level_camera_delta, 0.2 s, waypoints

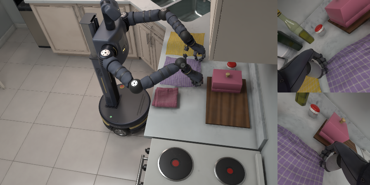R 248 1271 1093, 1 100 0, 98 -1 -21, 8, tips 15 34 124, 24 59 125, 6 55 125, -10 40 66, -21 39 59. L 301 1271 1325, 0 100 0, -98 0 22, 7, tips 15 -36 125, 24 -59 125, 6 -56 125, -10 -40 66, -22 -39 59. Base. Camera 2196, -9 77 64, 99 11 0

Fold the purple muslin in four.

R496506500500498500492t500507500i500492500m500492500r500500499l501501500 L498506502500500500493t500493500i500505500m500507500r500500501l500500500 B500500499
